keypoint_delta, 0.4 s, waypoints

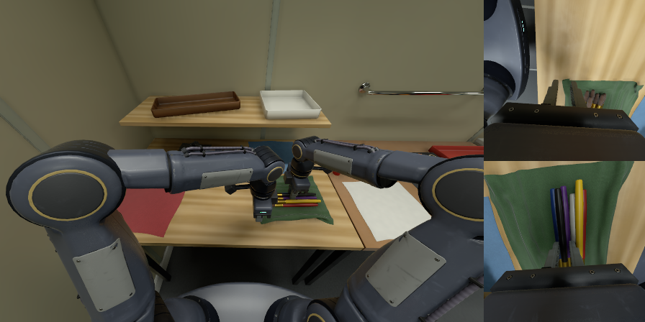R 195 520 382, 0 100 0, 2 0 -100, 19. L 54 482 274, -1 100 0, 0 0 100, 24. Base. Head 0 42. Camera 549, 0 67 74, 100 0 0

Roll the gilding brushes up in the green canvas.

R501477499500500501500500501 L500500500 B500500500 E500500
